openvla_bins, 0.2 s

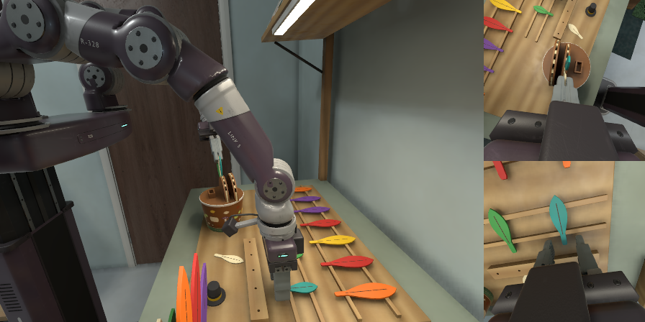R 76 246 459, 9 95 30, 5 30 -95, 40. L -76 -10 732, 20 93 -30, -96 14 -23, 3. Base. Camera 413, -6 -95 -30

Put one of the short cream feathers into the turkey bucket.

128 130 128 128 128 128 108 128 131 127 128 128 128 47 128 128 128
